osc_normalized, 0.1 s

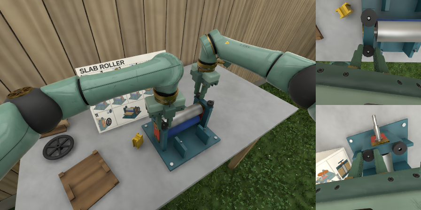R 624 -233 171, 0 0 -100, -93 -36 0, 25. L 473 -61 171, 0 0 -100, 22 -98 0, 25. Base. Head -6 43. Camera 156 -9 562, 73 -7 -68, -10 -100 0

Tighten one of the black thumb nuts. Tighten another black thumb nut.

[0.000, 0.000, 0.000, 0.006, 0.001, -0.326, 0.99, 0.000, 0.000, 0.000, 0.000, -0.001, -0.304, 1.00, 0.000, 0.000, 0.000, 0.000, 0.000]
